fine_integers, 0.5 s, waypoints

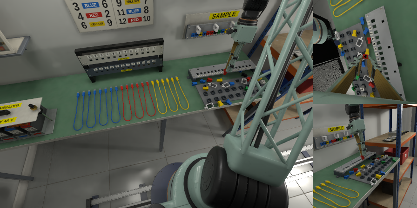R 604 -395 972, -28 10 -96, 87 -39 -29, 20. Base. Camera 48 195 1579, 53 -12 -84, -22 -98 0
60423,-39512,97183,-24254,-15780,2646,2049,0,0,0

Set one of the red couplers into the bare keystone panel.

65175,-36553,97159,-22456,-20072,-305,1306,-2,-10,0
